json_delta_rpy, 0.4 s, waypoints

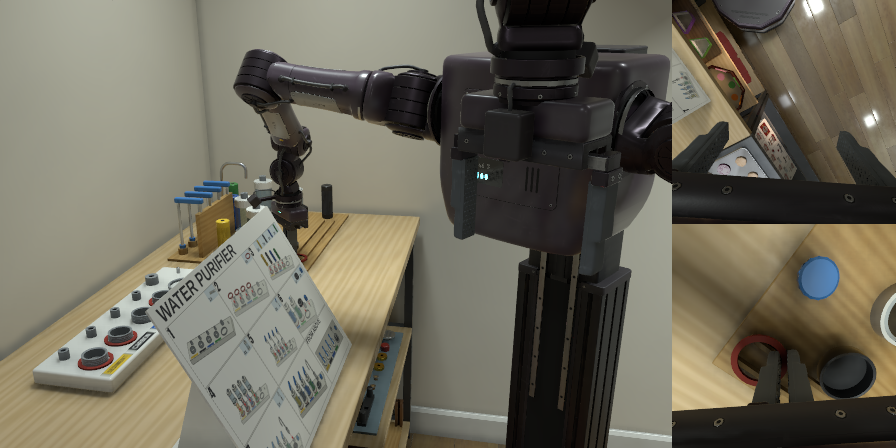R 20 -662 808, 0 0 -100, -22 -98 0, 7. L 462 221 1178, 0 0 -100, 0 100 0, 110. Base. Camera 917 482 1363, -64 -70 -32, -73 68 -2

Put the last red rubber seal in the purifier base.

{"right": {"position": {"x": 19.8, "y": 2.2, "z": 29.3}, "rotation": {"roll": -0.1, "pitch": 0.0, "yaw": 0.0}, "grip": 0.00}, "left": {"position": {"x": -0.2, "y": 0.0, "z": 0.1}, "rotation": {"roll": 0.0, "pitch": -0.1, "yaw": 0.0}}, "base": {"forward": -0.2, "left": -0.1, "turn_left": 0.0}}
